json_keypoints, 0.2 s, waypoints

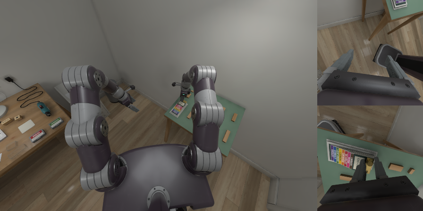R 538 -276 59, -1 0 -100, 94 -34 -1, 27. L 481 108 112, 2 -43 -90, -96 -26 10, 94. Base. Camera 15 -10 766, 56 -7 -83, -13 -99 0
{"right": {"points": [539.3, -276.4, 178.7, 516.4, -268.4, 58.9, 560.5, -284.2, 58.6]}, "left": {"points": [478.1, 159.6, 220.1, 426.1, 92.8, 117.7, 535.6, 122.4, 106.3]}, "base": [0.0, 0.0, 0.000]}

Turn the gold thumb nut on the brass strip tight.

{"right": {"points": [539.5, -275.1, 178.7, 515.3, -278.4, 58.9, 561.8, -272.5, 58.5]}, "left": {"points": [478.0, 159.5, 220.1, 426.2, 92.7, 117.6, 535.7, 122.3, 106.3]}}
